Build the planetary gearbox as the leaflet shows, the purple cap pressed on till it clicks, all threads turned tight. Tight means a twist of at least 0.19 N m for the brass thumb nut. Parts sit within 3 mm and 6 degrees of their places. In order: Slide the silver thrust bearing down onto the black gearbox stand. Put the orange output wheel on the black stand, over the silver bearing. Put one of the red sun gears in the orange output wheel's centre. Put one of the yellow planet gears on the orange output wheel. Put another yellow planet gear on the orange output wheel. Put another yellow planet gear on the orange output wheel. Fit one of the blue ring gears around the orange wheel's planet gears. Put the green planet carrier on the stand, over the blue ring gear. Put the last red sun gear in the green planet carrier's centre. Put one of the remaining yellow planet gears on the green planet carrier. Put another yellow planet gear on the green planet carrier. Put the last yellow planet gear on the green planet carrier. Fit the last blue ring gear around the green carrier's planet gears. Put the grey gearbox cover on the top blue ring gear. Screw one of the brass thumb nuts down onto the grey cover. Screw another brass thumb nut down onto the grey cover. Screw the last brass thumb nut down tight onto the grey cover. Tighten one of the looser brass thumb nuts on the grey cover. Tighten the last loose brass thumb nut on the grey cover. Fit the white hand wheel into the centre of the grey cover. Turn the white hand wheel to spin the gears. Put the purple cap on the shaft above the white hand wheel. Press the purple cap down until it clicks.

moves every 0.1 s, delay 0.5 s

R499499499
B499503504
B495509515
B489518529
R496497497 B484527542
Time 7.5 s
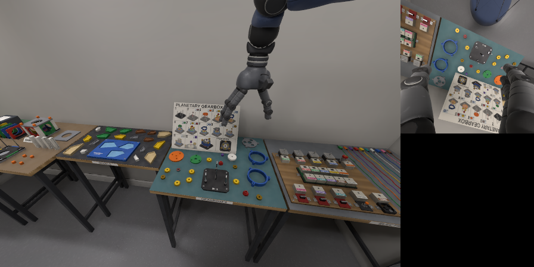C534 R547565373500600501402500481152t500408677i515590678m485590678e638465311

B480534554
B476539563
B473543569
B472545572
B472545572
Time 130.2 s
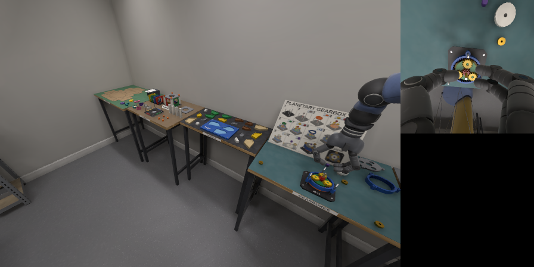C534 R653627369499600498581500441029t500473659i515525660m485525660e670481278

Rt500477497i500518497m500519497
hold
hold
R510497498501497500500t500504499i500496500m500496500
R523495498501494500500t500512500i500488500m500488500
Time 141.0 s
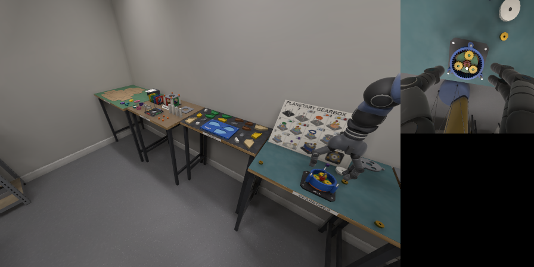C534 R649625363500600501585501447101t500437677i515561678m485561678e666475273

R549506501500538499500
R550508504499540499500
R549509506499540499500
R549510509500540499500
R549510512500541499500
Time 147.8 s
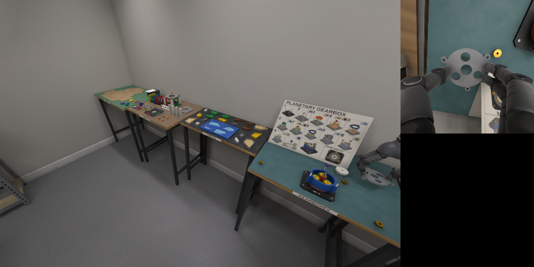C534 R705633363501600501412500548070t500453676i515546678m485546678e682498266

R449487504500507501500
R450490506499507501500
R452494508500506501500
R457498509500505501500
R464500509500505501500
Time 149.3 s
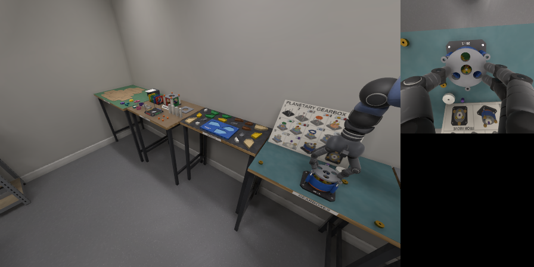C534 R648626364501600500430500571070t500453676i515546678m485546678e682498269

R500503499
R499504499
R499506499501500500500
R499507499
R499506499
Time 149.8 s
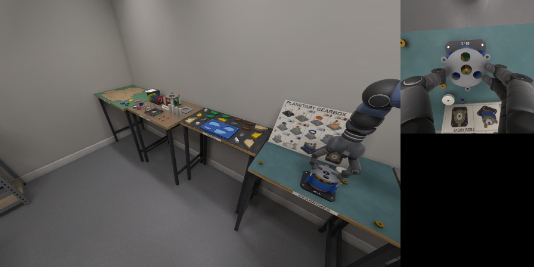C534 R648627364498600501430498572070t500453676i515546678m485546678e683500268

R499504499
hold
hold
R499499499500500500500
Rt500525494i500479496m500480496
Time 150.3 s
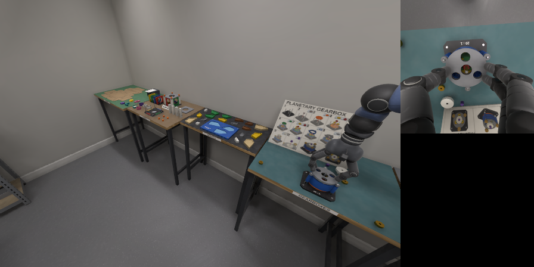C534 R648631364498600502430498571070t500453676i515546678m485546678e684502268

Rt500517497i500486498m500487498
R499498499t500503500i500498500m500498500
Rt500496500i500504500m500504500
Rt500495500i500505500m500505500
Rt500494500m500505500
Rt500495500i500502500m500502500
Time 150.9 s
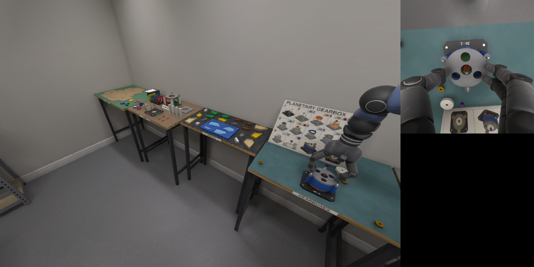C534 R648632364498600501430498571070t500453676i515546678m485546678e685503269

hold
R500497499t500498501
R499490499
R499484499t500501500
R499481499t500502500
R499483499
hold
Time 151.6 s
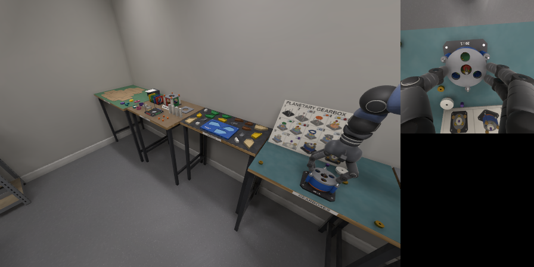C534 R648632364498600501430498571080t500447676i515550678m485550678e685503269

R499497499t500501500
hold
hold
R504494491500488500500t500506500i500494500m500494500
R509490482500474500500t500512500i500488500m500488500
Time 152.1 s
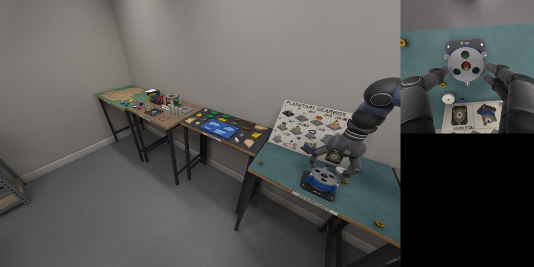C534 R648625364498600502430498571080t500448677i515550678m485550678e683499267

R513491476500465500500t500512500i500488500m500488500e492479480
R515496473500460500500t500512500i500488500m500488500e491478480
R516501472500458500500t500512500i500488500m500488500
R516503472501457499500t500513500i500488500m500488500
R516506472501457499500t500511500i500488500m500489500
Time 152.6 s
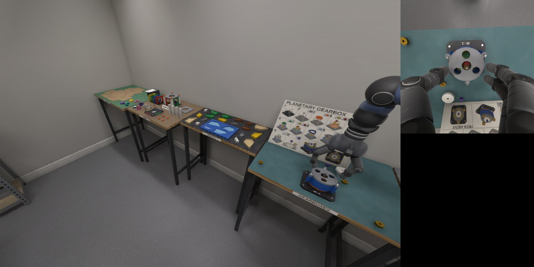C534 R649624363498600501425498566077t500449677i515549678m485549678e683498265

R516508470500457500500t500506498i500495499m500496499
R516511471500457500500t500503500i500496500m500496500
R516515472501456499500t500507498i500495499m500495499
R516517472501457499500t500501500i500498500m500498500e493490494
R515517472500458500500t500506498i500495499m500495499
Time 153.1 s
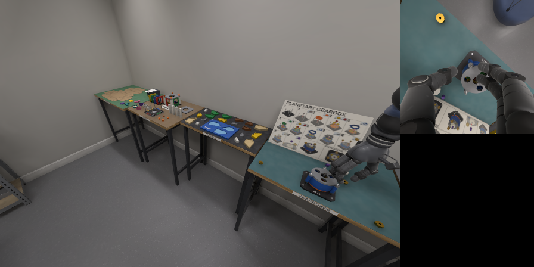C534 R658624349498600500400499497039t500469677i515531678m485531678e678486253

R515516472500459500500t500497501i500501500m500500501
R515516473501460500500
R515516474501461500500m500502501
R511514479501469499500
R507512486501479499500
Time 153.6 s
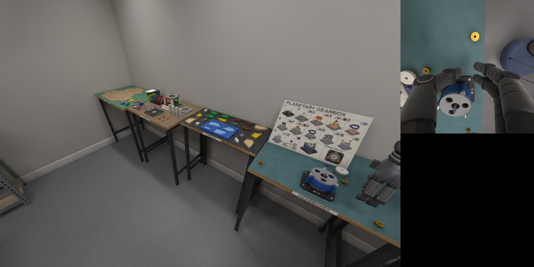C534 R667632334499600500435500424022t500478676i515522678m485523677e674479246

R503507492500489500500
hold
hold
hold
R500504500
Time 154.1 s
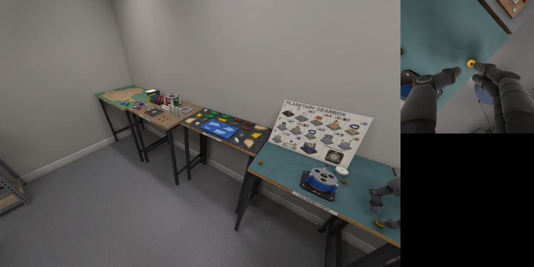C534 R675642320500600500500500400024t500476676i515523678m485523678e671476243

R500509500
R500513500
R500513499
R499507499
R499501499
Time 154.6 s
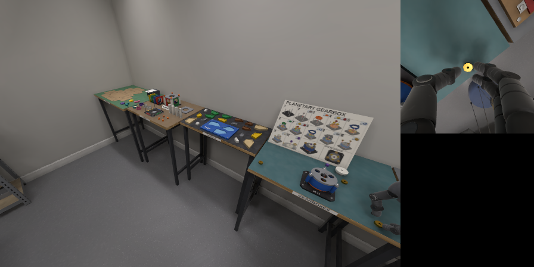C534 R676644319500600500510500400025t500476676i515523678m485523678e671476243

hold
hold
R499499499t500504500i500496500m500495500
hold
Rt500505500m500495500
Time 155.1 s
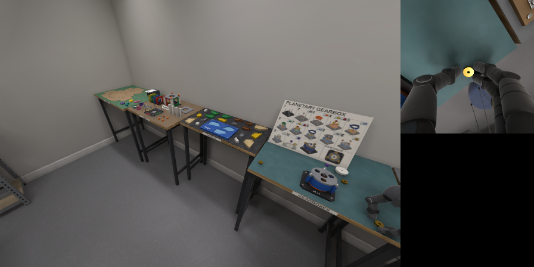C534 R676650319500600500510500400025t500476676i515523678m485523678e674480246

Rt500504500i500496500m500495500
Rt500504500i500496500m500495500
Rt500499500i500496500m500499500
Rt500502499i500500499m500498499
Rt500505498i500498499m500496498
Rt500508498i500497499m500495498
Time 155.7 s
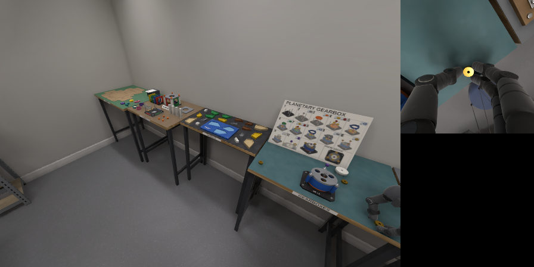C534 R676650319500600500510500400017t500479676i515519678m485519678e674480246

Ri500496499
R499498499m500495498
R499495499t500506498m500494498
R498490503500496500500
R496484510500490500500
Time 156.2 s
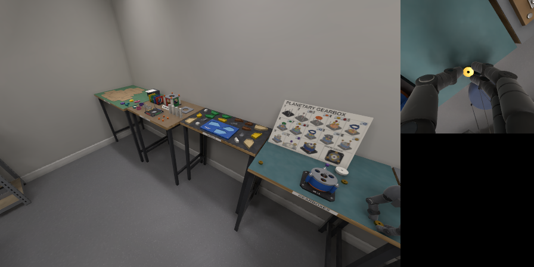C534 R676650319500600500510500400014t500480676i515518678m485517678e674480246

R492480520500482500500
R488478529500474500500
R487477535500469500500
R486477536500467500500
R486477537501466500500
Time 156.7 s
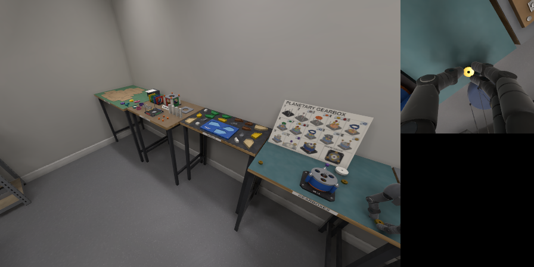C534 R676647320500600500514500401013t500481677i515517678m485517678e674479245

R486477536501466500500
R486479536500466501500
R486483537500467501500e489494532
R486487536501467500500
R487489536501467500500
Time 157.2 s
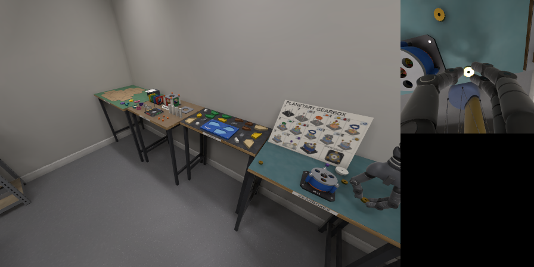C534 R670636337500600500563500422013t500481677i515517678m485517678e670474255

R487492535501467501500
R487496534501469501500
R489501528501473500500
R492505520501480500500
R495505512501488500500
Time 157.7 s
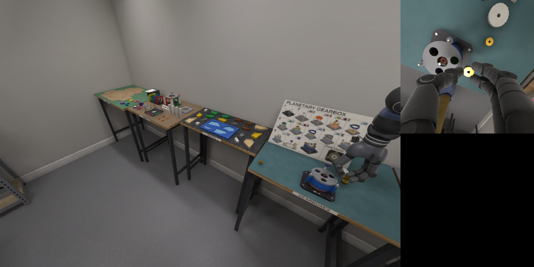C534 R662627358500600500597499477013t500481677i515517678m485517678e663469270

hold
hold
hold
hold
R498500499501500501500
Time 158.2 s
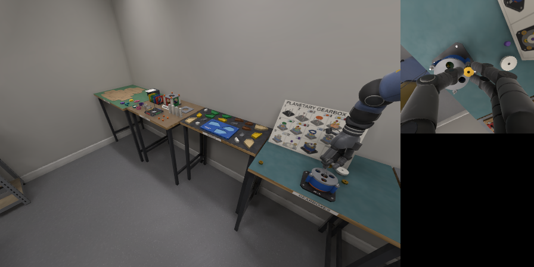C534 R657628373500600499597500525013t500481677i515517678m485517678e656468287

R498501499
R499502498
R499503499
R498503499
R499503499500504500500
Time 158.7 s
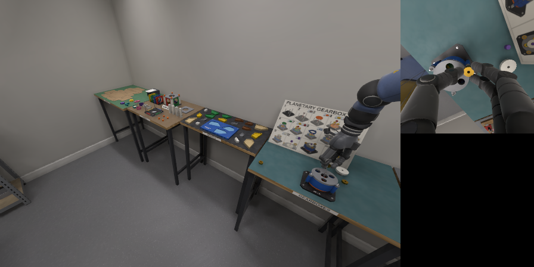C534 R657628374500600500596500527013t500481677i515517678m485517678e656469288

R499501499500521500500
R499499500500539500500
R499499500500548500500
R499499500500550499500
R499499500500550499500e515518497
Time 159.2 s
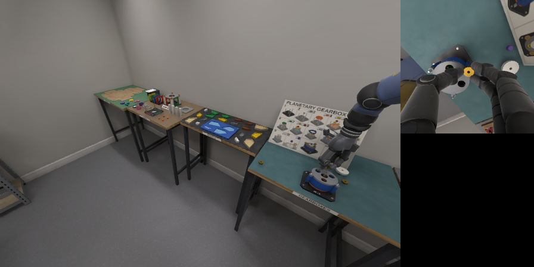C534 R656630374499600501596500526013t500481676i515517678m485517678e657470288

R499499500500550500500
R499499500500550500500
R500499500500549500500
R500499500499549500500
R500499500499549500500
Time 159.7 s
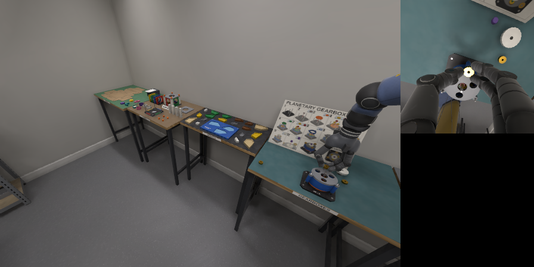C534 R656631375500600501587501451013t500481676i515517678m485517678e665477284

R500499499500549499500
R500499499500549499500
R500499499500549500500e511519500
R500499499499549500500
R499499499499549500500
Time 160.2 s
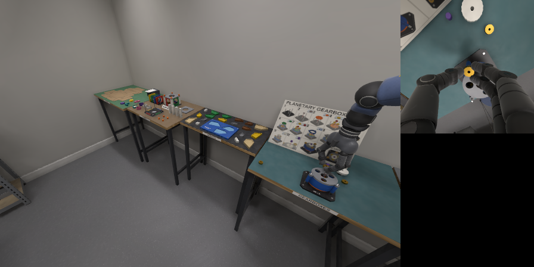C534 R657631375500600501511501401013t500482676i515517678m485517678e673487281

R499499499500549500500
R499499498500549499500
R499499498500549499500
R499499499500549500500
R499499499500549500500m500496499
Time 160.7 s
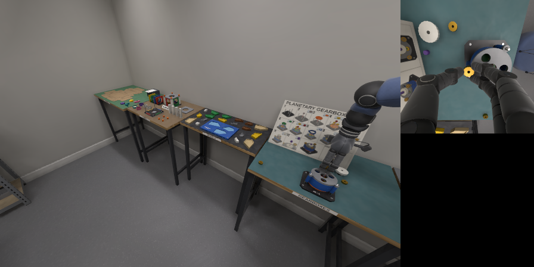C534 R657631375501600500426500432013t500481676i515517678m485516678e679497279

R499499498500548500500e507517498
R499499499500548500500
R498499499499547500500
R498499499499547500500
R498499499500547500500
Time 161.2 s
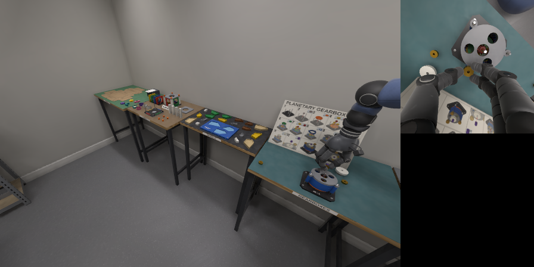C534 R658631375500600500402500519013t500481676i515517677m485516678e685507276

R498499499500547500500
R498499499500545500500
R498499499500542499500e499497501
R497499499500543499500e496489502
R497498499500546500500
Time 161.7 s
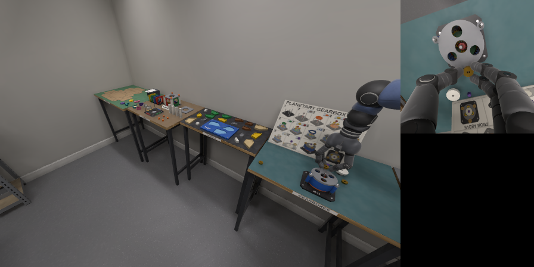C534 R657631374499600499454500589013t500481677i515516677m485516678e688516275

R498499500500539501500
R499499499500521500500
hold
hold
R499499500500497500500e498493502
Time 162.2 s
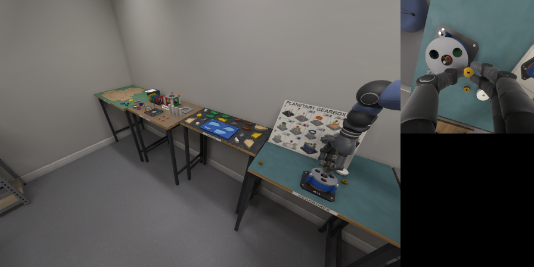C534 R657631374500600500537500593013t500481676i515517677m485517678e689517274

R500499500500492500500t500502499i500499499m500498499e494482503
R500498500500481500500t500499500i500501500m500501500e491477505
R500498500500471500500t500498500i500502500m500502500
R500499499501466500500t500497500i500504500m500504500e495488502
R500499499501462501500
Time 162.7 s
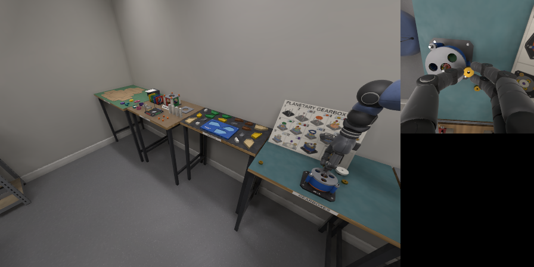C534 R656631374499600500561500579013t500481676i515516677m485517678e690521273

R500498498500457501500
R500498499500453500500e493486505
R500497500501451500500m500502500
R500498499501451500500i500501501
R500498499501454500500m500501500e497495502
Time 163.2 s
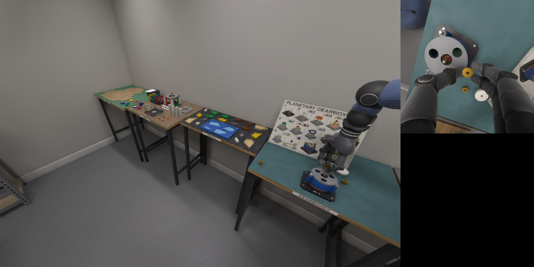C534 R657631374500600500518500598019t500478677i515519677m485519678e686510275

R499498499501457500500
R499498499501457500500
R499498499500454500500
R499498500500452500500
R500498500501451500500e489484508
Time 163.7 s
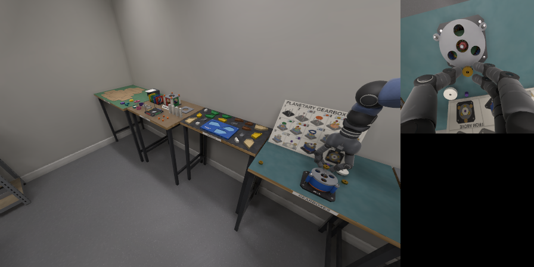C534 R657631374500600500434500575022t500477677i515521678m485522678e682501277

R500499499501451500500
R499498499500451500500
R499498500500451500500
R499498500501451501500e487485509
R498498499501451501500
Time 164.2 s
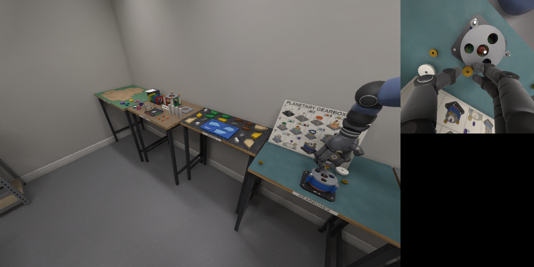C534 R657631375500600500400500498022t500477677i515522678m485522678e678495279

R498498499501451500500
R499498499500451500500
R499498499500451500500
R499498499501451500500
R499498499501451501500e484486511
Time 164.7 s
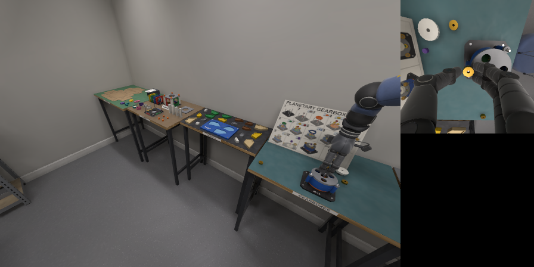C534 R657631375500600500443500418022t500477677i515522678m485522678e670484282

R499498498500451501500
R498498498501451500500
R498498498501451500500
R499498497500451500500
R499498498500451500500
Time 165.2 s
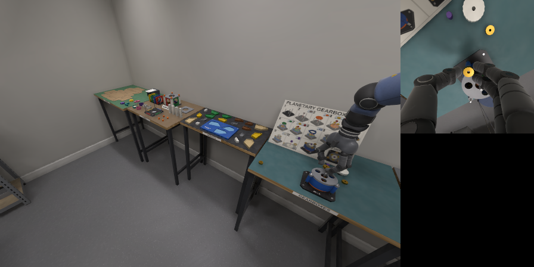C534 R657631375500600500533500406022t500477677i515522678m485522678e662475287

R500498498500451501500
R500498498501451501500e481491515
R500498498501463500500
R498498498500485500500
R499498499500497500500
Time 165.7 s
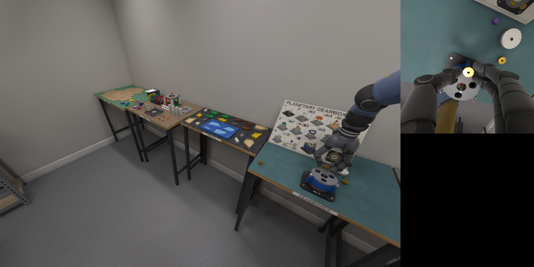C534 R656631375500600500596500472022t500477677i515522678m485522678e651466293

hold
Rt500501500i500499500m500499500
R499498499500502500500t500505500i500495500m500494500e509507499
R500498499500505500500e514510495
R500499499500507500500t500505500i500495500m500494500e517512494
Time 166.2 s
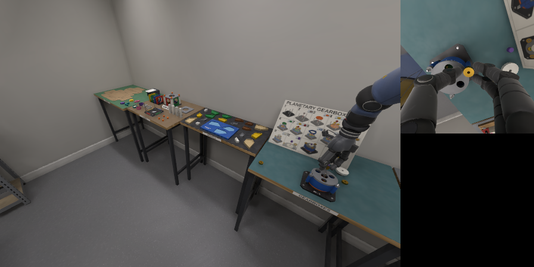C534 R657631374500600500595500532022t500477677i515522678m485522678e642461299

R499499500500507500500t500500499i500495500m500494500e516512495
R499499500500518500500t500502499i500499499m500499499
R499499500500536500500t500506498i500497499m500496498
R499498500500547499500t500510497i500496498m500494497
R499498500500551499500t500512496i500494498m500492497
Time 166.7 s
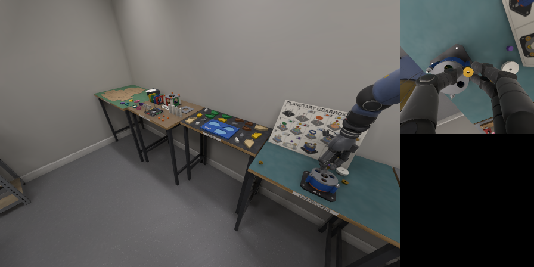C534 R657631374500600500596500527016t500480677i515518678m485518678e645462297

R500498500500551500500
R500498500500550500500m500491497
R500498499499550499500
R500498499499551499500
R500498499500551500500
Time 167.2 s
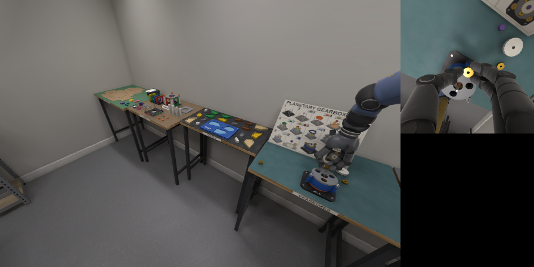C534 R657631375500600500595500469013t500481677i515516678m485517678e654468291

R500498499500551500500e517520494
R500498499500550499500
R499498499500550499500
R499498499500549500500
R499498499499548500500
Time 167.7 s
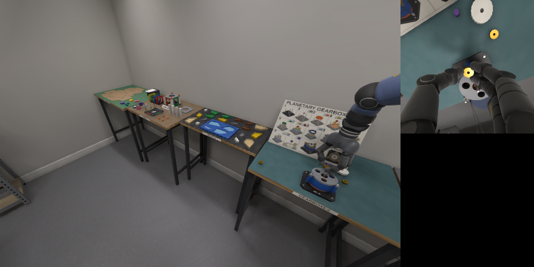C534 R657631375500600500528500404012t500481677i515515678m485517678e665478285

R499498499499548500500
R498498499500548500500e512519497
R498498499500548499500
R498498499500549499500
R498498499500547500500
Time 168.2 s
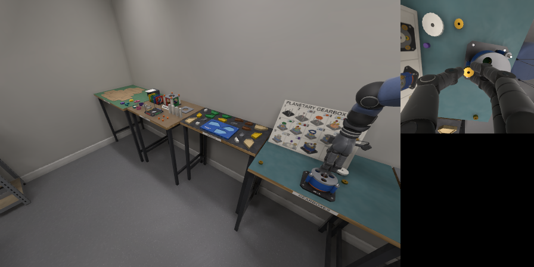C534 R657631375500600501439500421012t500482677i515516678m485517678e673488280

R498498499500544500500
R498498499500543500500e503507501
R498497500500545500500
R498497500500547500500e506514500
R498498500500548500500
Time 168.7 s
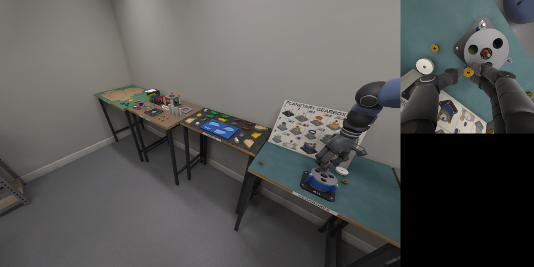C534 R658631374500600500400500501012t500481677i515516678m485516678e680498278

R498498500500549500500
R498498500500548500500
R498498500500548500500e507517499
R498498501500549500500
R498497501500548499500
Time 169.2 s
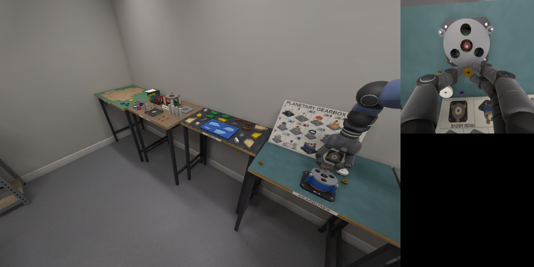C534 R657631374500600500436500577012t500481677i515515678m485516678e683504276

R499497500500546499500
R499498500500530500500
R499497500500511500500
hold
hold
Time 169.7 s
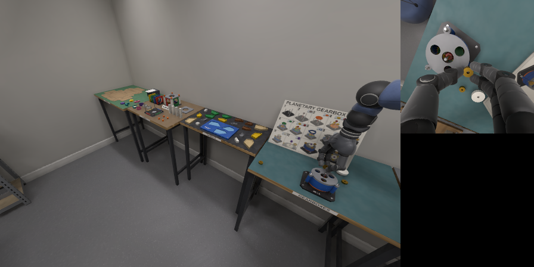C534 R657631374500600500523500597012t500481677i515515678m485516678e687513274

R499498500501497500500t500508497i500497499m500494498e497493502
R500498500501491500500t500503499i500499499m500498499e495486502
R500497499500476500500t500499500i500501500m500501500
R500498500500461500500t500498500i500502500m500502500
R500498500501453500500t500497500i500503500m500503500e493485503
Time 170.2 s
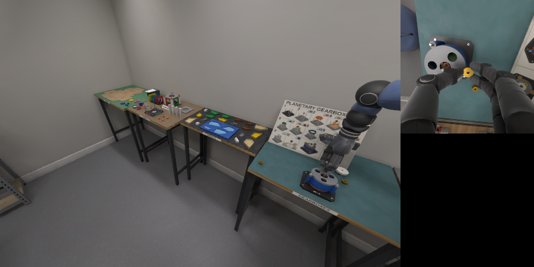C534 R656631374500600500556500583012t500481677i515515678m485516678e689518274

R500498499501451500500t500497500i500504500m500504500
R500498498500451501500
R500498499500451501500
R500498499501452500500t500500499i500502500m500502500e491484505
R500498499501451500500t500501499i500502500
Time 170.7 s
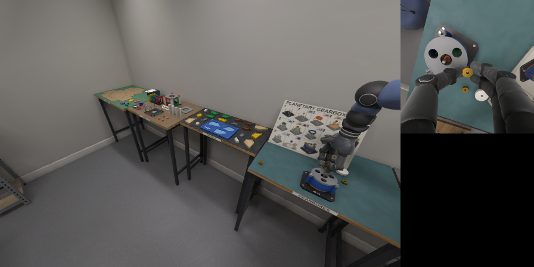C534 R657632374500600500516500599017t500477677i515516678m485518678e687512275

R499498499500451500500
R499498500500451500500
R500498500501451500500e490484507
R500498500501452501500
R499498499500452500500
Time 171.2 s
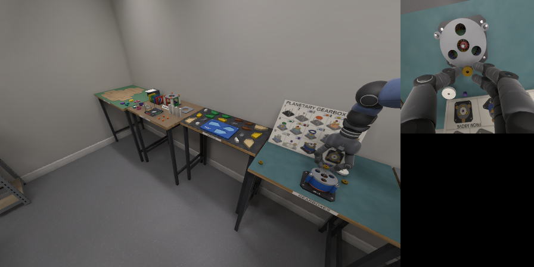C534 R657631374500600500430500572023t500476677i515520678m485521678e682501277

R499498500501451500500
R499498500501451500500e487484508
R499498499500451500500
R498497499500451500500
R499498499501452501500
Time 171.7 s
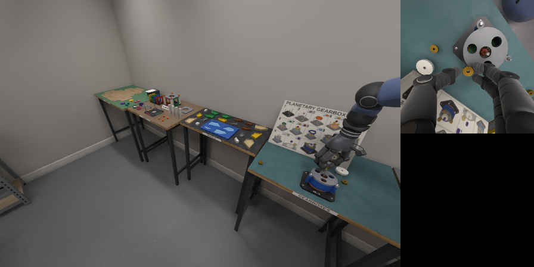C534 R657632375500600500401500486023t500476676i515522678m485522678e676491280

R499498499501451501500e486487510
R499498499500452500500
R498498499500452500500
R499498499501451500500
R499498498501451501500e484488511
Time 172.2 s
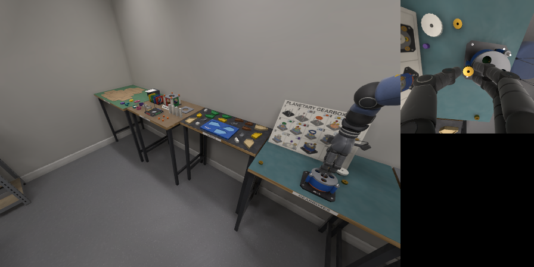C534 R657631375500600500453500412023t500476676i515522678m485522678e668481284

R499498498501450501500
R499498498501449500500
R498498498500450500500
R499498498500449500500
R499498498501449500500e480490516
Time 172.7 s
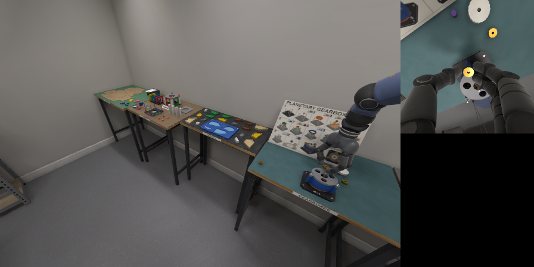C534 R657631375500600500542500409023t500476676i515522678m485522678e659472289

R499498498501449501500
R499498498500457501500
R500498498500477500500
hold
hold
